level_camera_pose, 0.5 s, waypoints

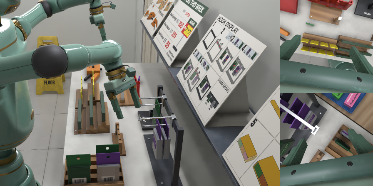R -16 569 1047, 35 91 -24, -57 0 -82, 93. L -163 493 1684, 25 97 3, 14 0 -99, 110. Base. Camera 856, 2 43 90, 100 -4 0
R496642512535591476443500418093 L459623671525597503514500401110 B500500500

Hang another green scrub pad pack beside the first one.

R488645511525591466419500442093
